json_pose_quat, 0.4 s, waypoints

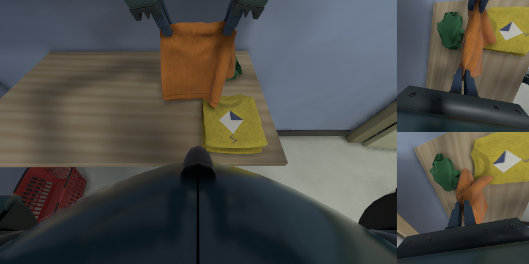R 491 -68 1037, 41 17 -90, -91 -1 -42, 7. L 487 68 1037, 41 -18 -89, -91 1 -42, 7. Base. Head 0 55. Camera 101 -1 1183, 57 0 -82, 0 -100 0
{"right": {"position": [0.491, -0.068, 1.037], "rotation": [0.209, -0.704, 0.672, -0.092], "gripper": 0.007}, "left": {"position": [0.487, 0.068, 1.037], "rotation": [0.089, -0.669, 0.706, -0.215], "gripper": 0.007}, "base": [0.000, 0.000, 0.000], "head": [-0.002, 0.961]}

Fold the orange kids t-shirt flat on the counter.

{"right": {"position": [0.491, -0.067, 1.038], "rotation": [0.209, -0.704, 0.672, -0.093], "gripper": 0.006}, "left": {"position": [0.487, 0.069, 1.037], "rotation": [0.089, -0.669, 0.706, -0.216], "gripper": 0.006}, "base": [0.000, -0.019, 0.001]}
